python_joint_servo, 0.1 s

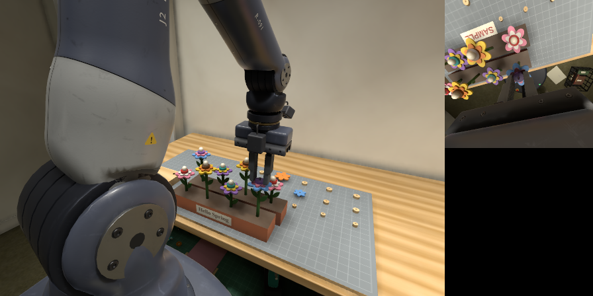R joints 8 20 111 1 49 -8, 385 -45 164, 0 1 -100, -1 -100 -1, 22. Torso joints 542. Base. Camera -31 -192 421, 79 47 -39, 50 -86 -1
arm.servo_j([0.143, 0.344, 1.943, 0.010, 0.860, -0.140])
arm.gripper.move(0.022)
torso.move(0.542)
base.move(0.000, 0.000, 0.000)

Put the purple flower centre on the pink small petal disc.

arm.servo_j([0.146, 0.344, 1.944, 0.013, 0.858, -0.144])
arm.gripper.move(0.030)
